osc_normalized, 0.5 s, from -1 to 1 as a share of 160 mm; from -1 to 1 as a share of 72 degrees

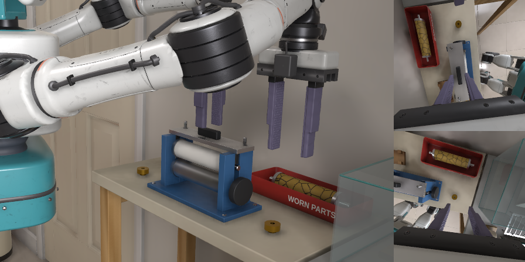R 494 -305 990, 0 0 -100, 36 -93 0, 56. L 454 -75 990, 0 0 -100, -96 -28 0, 34. Base. Camera -11 -968 1201, 43 87 -23, 90 -43 3

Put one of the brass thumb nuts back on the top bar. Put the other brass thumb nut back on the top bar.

[-0.041, 0.143, -0.692, 0.000, 0.000, 0.000, 0.12, -0.210, 0.512, 0.112, -0.002, 0.002, 0.600, 0.13, 0.000, 0.000, 0.000]
